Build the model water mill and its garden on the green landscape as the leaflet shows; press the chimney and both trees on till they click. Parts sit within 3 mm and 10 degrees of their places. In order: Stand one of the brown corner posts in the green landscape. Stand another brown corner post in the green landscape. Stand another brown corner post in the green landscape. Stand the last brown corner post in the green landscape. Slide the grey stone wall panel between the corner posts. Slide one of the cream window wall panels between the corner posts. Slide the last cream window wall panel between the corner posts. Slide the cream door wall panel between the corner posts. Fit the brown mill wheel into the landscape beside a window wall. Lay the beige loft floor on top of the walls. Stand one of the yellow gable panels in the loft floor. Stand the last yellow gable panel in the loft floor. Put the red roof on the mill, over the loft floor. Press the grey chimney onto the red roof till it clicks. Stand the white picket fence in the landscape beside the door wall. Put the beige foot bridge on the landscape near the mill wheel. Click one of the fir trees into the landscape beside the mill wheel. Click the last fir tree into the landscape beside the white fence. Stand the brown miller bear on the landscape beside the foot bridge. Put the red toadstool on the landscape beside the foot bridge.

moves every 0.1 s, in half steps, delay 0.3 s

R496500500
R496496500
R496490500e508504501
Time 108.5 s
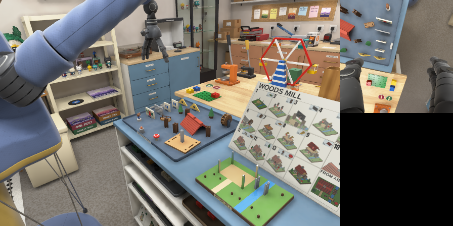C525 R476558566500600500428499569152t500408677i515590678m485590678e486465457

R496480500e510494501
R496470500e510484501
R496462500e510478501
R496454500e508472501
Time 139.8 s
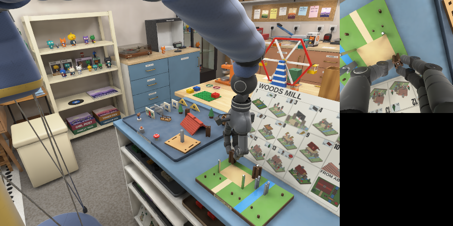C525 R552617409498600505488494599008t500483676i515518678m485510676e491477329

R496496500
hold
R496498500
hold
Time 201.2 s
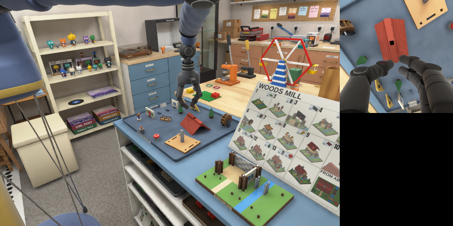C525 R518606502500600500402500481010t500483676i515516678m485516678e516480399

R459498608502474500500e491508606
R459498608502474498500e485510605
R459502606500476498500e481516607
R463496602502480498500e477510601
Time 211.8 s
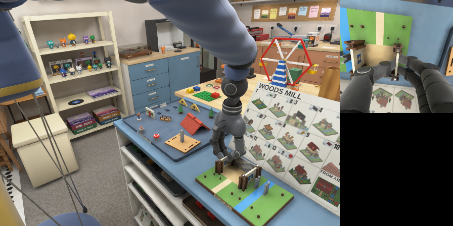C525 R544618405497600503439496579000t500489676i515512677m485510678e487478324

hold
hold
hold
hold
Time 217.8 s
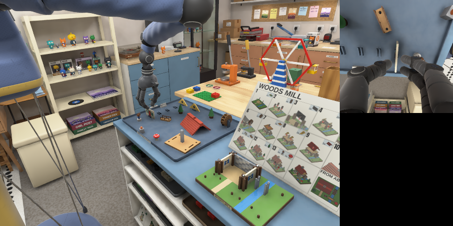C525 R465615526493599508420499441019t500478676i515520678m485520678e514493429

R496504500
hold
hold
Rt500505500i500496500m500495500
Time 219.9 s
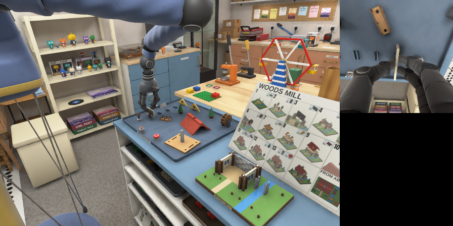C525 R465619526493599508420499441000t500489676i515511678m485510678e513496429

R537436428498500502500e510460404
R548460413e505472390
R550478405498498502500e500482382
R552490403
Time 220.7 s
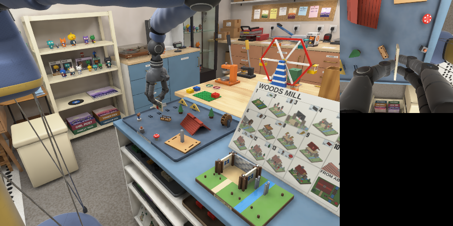C525 R480599499492599508420499440000t500489676i515511677m485510678e516482398

R553500401e471490394
R552498403498500500500e469492400
R552498403e466494406
R552500403498500500500e464494409
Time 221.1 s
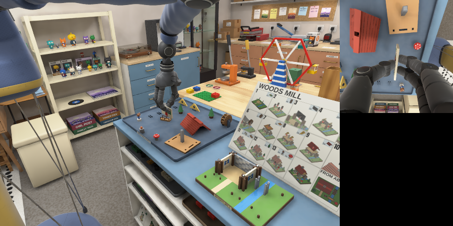C525 R491599481492599508420498440000t500489676i515511677m485510678e512480374

R554498403
R552500403
R550500405498498500500
R552498403
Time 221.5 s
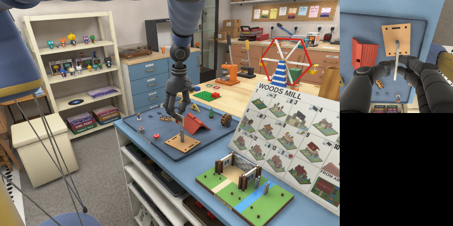C525 R504599457491599507420497440000t500489676i515511677m485510678e504478352

R552498403498500500500
R554498403
R552498405
R552498405
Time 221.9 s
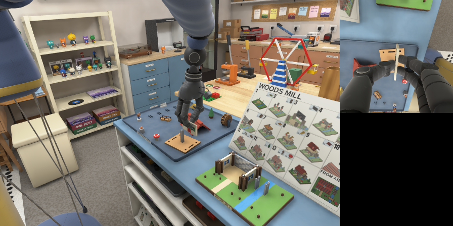C525 R516599437491599506421497439000t500489676i515511677m485510678e495477335

R552500403498500500500
R554500403
R552500403
R550500407500500500500
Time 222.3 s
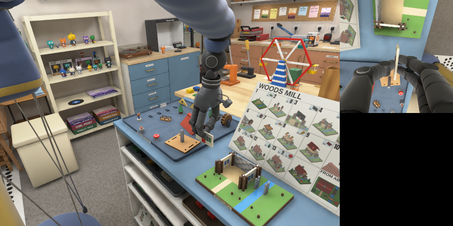C525 R528599416491599506421496439000t500489676i515511677m485510678e486476323

R546502413
R534510436
R518522463498500500500
R505522486
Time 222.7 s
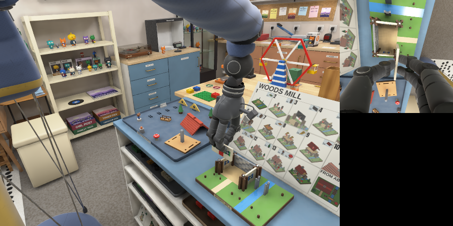C525 R539599396490599506421496439000t500489676i515511677m485510678e479474315

R500512500
hold
hold
hold
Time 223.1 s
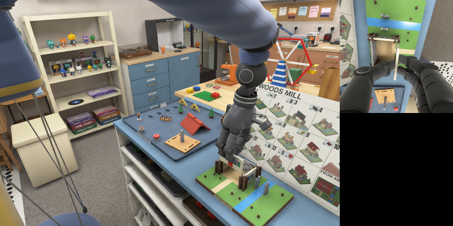C525 R544603389489599505421495439000t500489676i515511677m485510678e478474314

R496500500500500498500
R498502500500498496500
R498504500
R496506502
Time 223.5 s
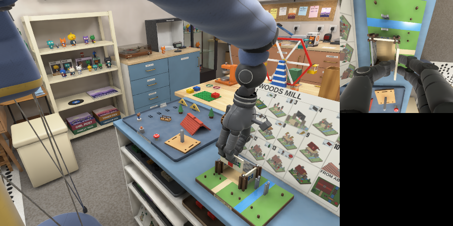C525 R544604389490599505421495439000t500489676i515511677m485510678e478474314

R496508502
R496510500
R496510500
R496510500
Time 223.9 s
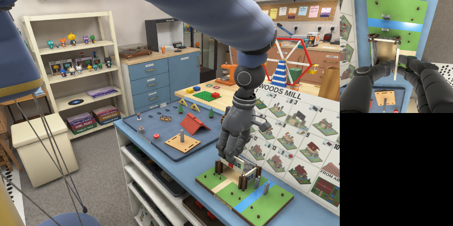C525 R544605389491600505421496438000t500489676i515511677m485510678e478474313

R496510500
R496510500
R498510500
R498510500
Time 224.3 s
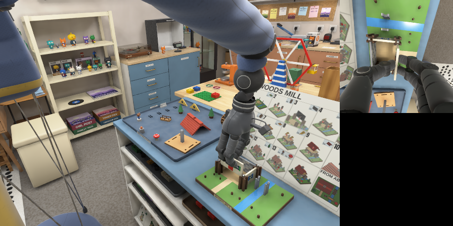C525 R544607389491599505421496438000t500489676i515511677m485510678e479474314

R496510500
R496510500
R496510500
R496510502
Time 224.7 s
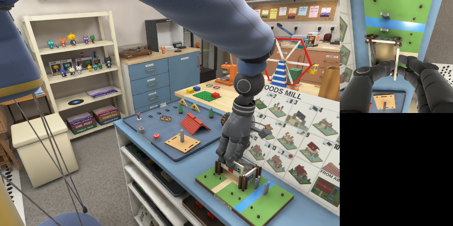C525 R544610389491599505421496438000t500489676i515511677m485510678e479475315

R496510502
R496510502
R496510500
R496510500
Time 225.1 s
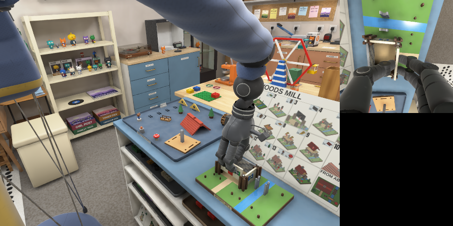C525 R544612389491599505421496438000t500489676i515511677m485510678e480475315

R498508502
R498510502
R496510500
R496510500
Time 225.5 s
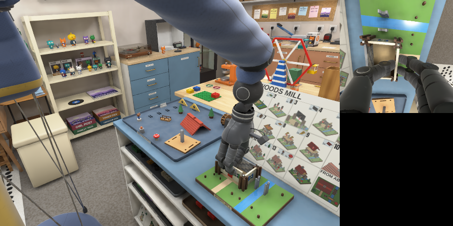C525 R544615389491599505421496438000t500489676i515511677m485510678e480476316

R496510500
R496510500
hold
R496498500
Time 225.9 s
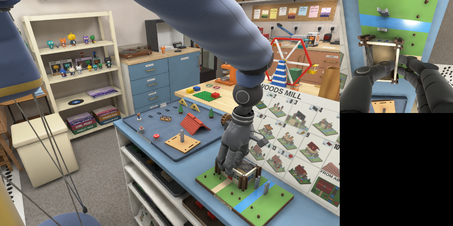C525 R544617389491599505421496438000t500489676i515511677m485510678e481476317

hold
hold
hold
hold
hold
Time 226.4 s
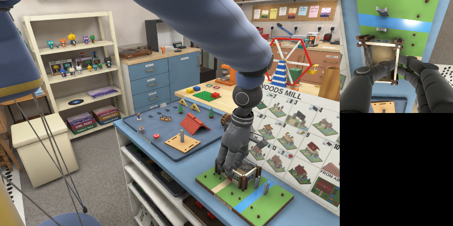C525 R544618389491599505421496438000t500489676i515511677m485510678e481476317

Rt500516493i500488495m500487495
Rt500506497i500495498m500495498
Rt500499500i500501500m500501500
Rt500498500i500502500m500502500
Rt500497500i500503500m500503500
Rt500497500i500504500m500504500
Rt500497500i500503500
Rm500503500
R496494500
R496474500t500499500
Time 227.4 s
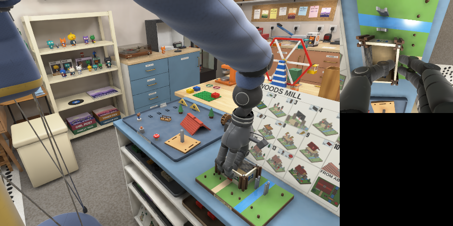C525 R544618389491600505421496438006t500485676i515514678m485513678e481476317

R496450504500502500500
R493430522500512500500
R489422549498524500500
R487442579498534498500
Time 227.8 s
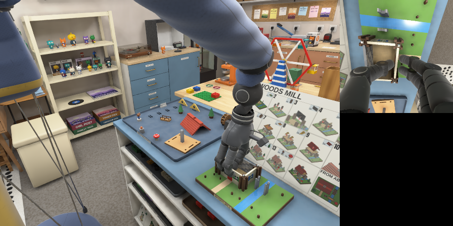C525 R544615389492600505421497439011t500483676i515516678m485516678e481476317

R483470603498542498500
R482492615496546500500
R484496619496550500500
R486498617498552500500
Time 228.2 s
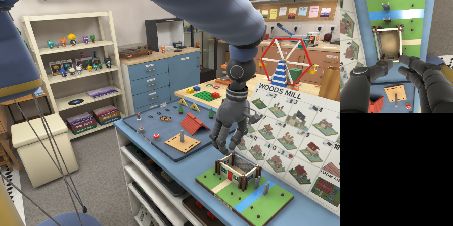C525 R542602400494600506411498455011t500482676i515516678m485516678e480474316

R490498616498554498500
R498498616496556498500e562520598
R506498617496558498500e563516608
R518496615496558500500
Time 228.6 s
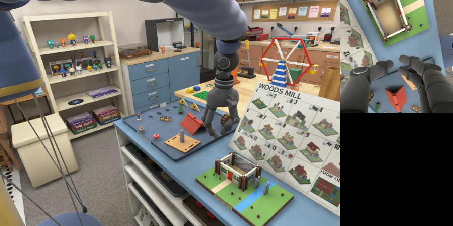C525 R540601422496600506401497485011t500482676i515516678m485516678e490478328

R527498612496556500500
R535498609496554500500
R543498605498554498500
R551498602498552498500
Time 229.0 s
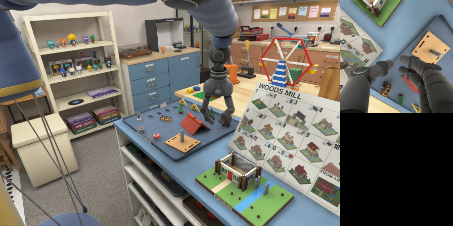C525 R542601446499600504404498527011t500482676i515516678m485516678e502480348

R556496598498546500500e534520628
R554498594496540500500e527506630
R551500584498534498500e526496628
R536508561498524498500
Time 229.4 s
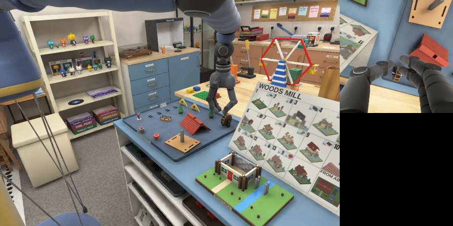C525 R554601471500600502424499565011t500482676i515516678m485516678e510484371

R522514536500514498500
R507512514500508498500
hold
hold
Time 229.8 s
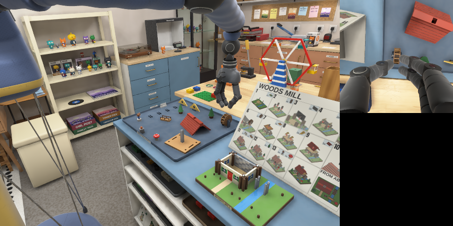C525 R564603487499600500440500580011t500482676i515516678m485516678e515483393

hold
R492512497t500496500i500504500m500504500
R492524495500498500500t500489500i500512500m500511500
R492530495t500489500i500511500m500511500
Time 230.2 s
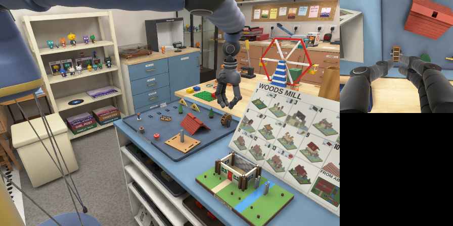C525 R565604488500600500442500581011t500482676i515516678m485516678e515484395

R492528497
R492530495500498498500
R494530498
R494528498
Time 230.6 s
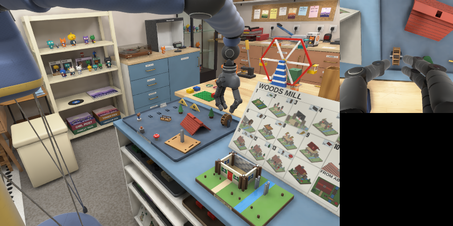C525 R564608487500600500441500581028t500474676i515524678m485524678e515486395

R496524500
R496516500
hold
hold
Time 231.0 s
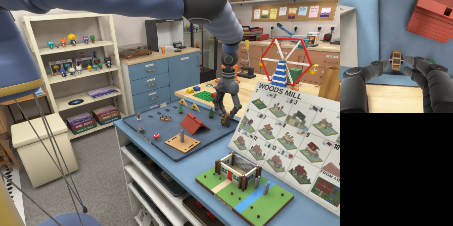C525 R563616486500600500440500580034t500471676i515527678m485528678e515489396

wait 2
Rt500504500i500496500m500495500
Rt500505500m500494500
Ri500496500
Rt500505500i500496500m500494500
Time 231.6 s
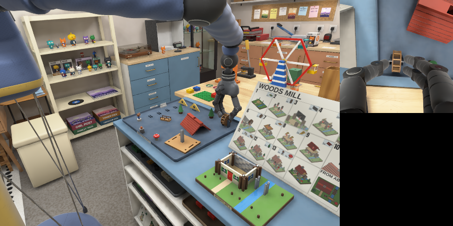C525 R563617486500600500440500580034t500471676i515527678m485528678e515490396

Rt500505500i500496500m500494500
Ri500496500m500494500
Rt500501500i500496500m500498499
Rt500499500i500495500m500499499
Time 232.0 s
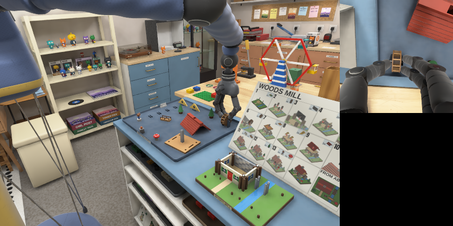C525 R563617486500600500440500580025t500476676i515524678m485522678e515490396

Rt500503499i500499500m500496499
Rt500509497i500496498m500492498
Rt500515495i500493497m500489497
Rt500515494i500491496m500489496
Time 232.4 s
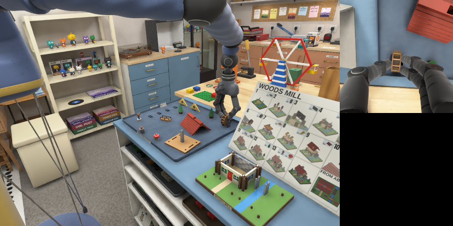C525 R563617486500600500440500580019t500478677i515520678m485519679e515490396

Rm500488496
hold
Rt500513495i500491497
hold
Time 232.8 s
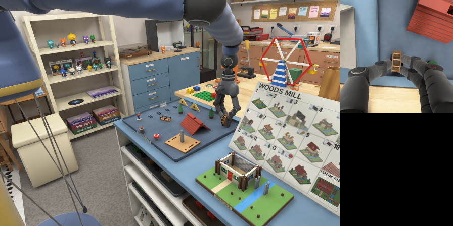C525 R563617486500600500440500580016t500480676i515519678m485518678e515490396

hold
R496474500
R494446498e503482510
R491416489
R484404475
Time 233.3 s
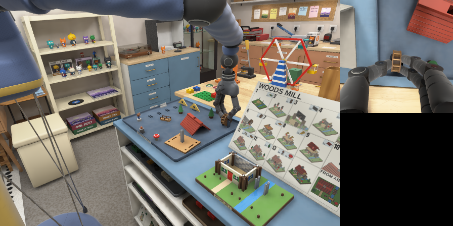C525 R563617486500600500440500580016t500480676i515519678m485518678e515490396

R471414448e497464456
R459438423e489462431
R452468405e483480419
R451490397e478494414
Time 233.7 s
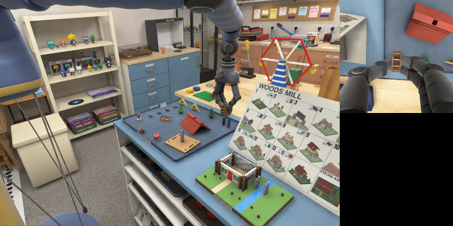C525 R561600483501600500440500580016t500480676i515519678m485518678e515483389

R457500393
R463500391
R471504388
R481502387
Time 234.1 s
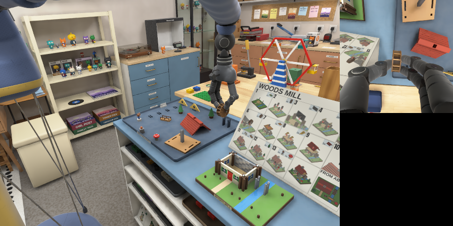C525 R553594466501600500440501580016t500480676i515519678m485518678e511476369

R493502387
R501502388
R511504391500502500500
R517504393
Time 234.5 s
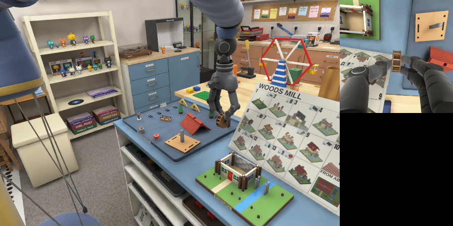C525 R548594439501600500440500580016t500480676i515519678m485518678e502476348

R525502393
R529502394498500500500
R531502392
R531504392
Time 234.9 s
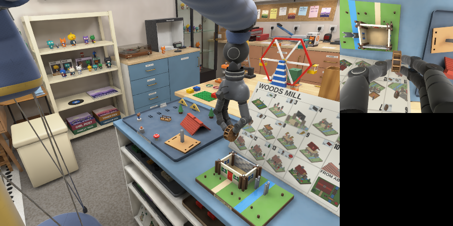C525 R550595419501600500441500581016t500480676i515519678m485518678e492475331

R531506392
R531510396
R526526414
R518544435
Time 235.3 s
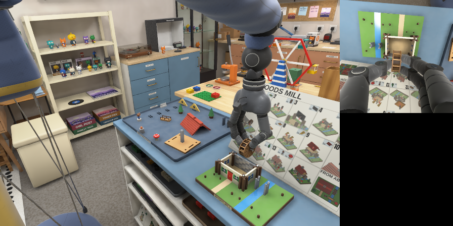C525 R559596393501600500441501581016t500480676i515519678m485518679e484474321

R508552464
R501546488
R496526500
hold
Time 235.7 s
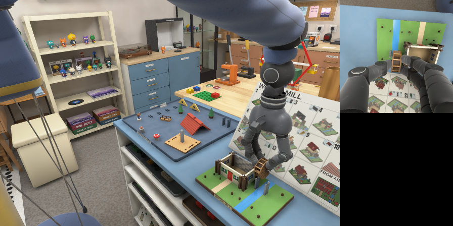C525 R564602377501600500441501581016t500480676i515519678m485518679e480474316

R494498500
hold
hold
R496502502504498502500
